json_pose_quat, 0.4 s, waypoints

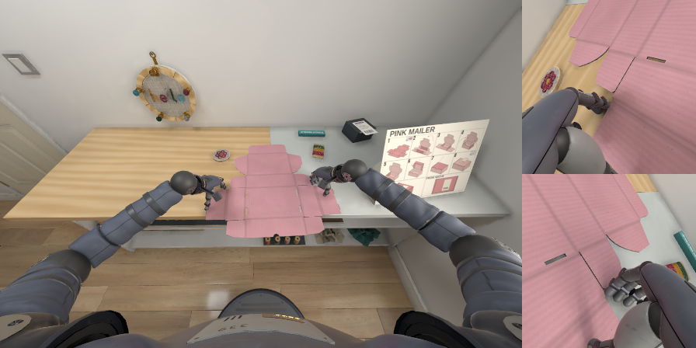R 565 -251 18, -4 -10 -99, 89 44 -8, 57, tips 15 11 124, 21 83 125, 4 83 125, -13 83 122, -28 85 109. L 520 191 18, -4 9 -100, -91 40 7, 96, tips 15 12 123, 24 -106 124, 7 -107 125, -10 -40 66, -21 -39 60. Base. Head 0 50. Camera 127 0 632, 64 0 -77, 0 -100 0
{"right": {"position": [0.565, -0.251, 0.018], "rotation": [0.009, 0.526, 0.849, -0.051], "gripper": 0.057, "thumb": [0.015, 0.011, 0.124], "index": [0.021, 0.083, 0.125], "middle": [0.004, 0.083, 0.125], "ring": [-0.013, 0.083, 0.122], "little": [-0.028, 0.085, 0.109]}, "left": {"position": [0.520, 0.191, 0.018], "rotation": [0.010, -0.544, 0.838, 0.048], "gripper": 0.096, "thumb": [0.015, 0.012, 0.123], "index": [0.024, -0.106, 0.124], "middle": [0.007, -0.107, 0.125], "ring": [-0.010, -0.040, 0.066], "little": [-0.021, -0.039, 0.060]}, "base": [0.000, 0.000, 0.000], "head": [0.001, 0.873]}

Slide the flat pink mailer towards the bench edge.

{"right": {"position": [0.537, -0.218, 0.016], "rotation": [0.006, 0.525, 0.849, -0.055], "thumb": [0.015, 0.010, 0.124], "index": [0.022, 0.082, 0.125], "little": [-0.028, 0.086, 0.109]}, "left": {"position": [0.497, 0.221, 0.018], "rotation": [0.005, -0.547, 0.835, 0.057], "middle": [0.006, -0.103, 0.125], "ring": [-0.010, -0.040, 0.067]}, "head": [0.003, 0.872]}
